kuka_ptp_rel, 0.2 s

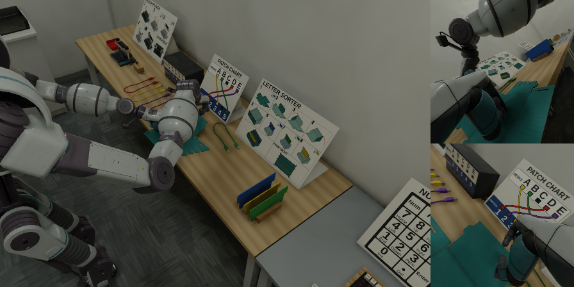R joints 47 6 -45 75 18 -69 24, 749 96 55, -8 -2 -100, 94 33 -8, 12, tips 24 35 133, 26 80 135, 8 55 93. L joints 25 45 -48 97 88 -8 -47, 612 115 15, 39 -39 -83, -60 58 -55, 0, tips 29 -54 100, 26 -60 154, 8 -55 93. Torso joints 557. Base. Camera 77 -884 1052, 44 56 -70, 79 -62 0

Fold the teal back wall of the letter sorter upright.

R: PTP_REL {A1 1.11, A2 -1.02, A3 0.14, A4 -5.83, A5 1.49, A6 1.87, A7 -2.25}
R: GRIP(11.7)
L: PTP_REL {A1 0.00, A2 -0.03, A3 0.00, A4 -0.05, A5 0.13, A6 -0.02, A7 -0.13}
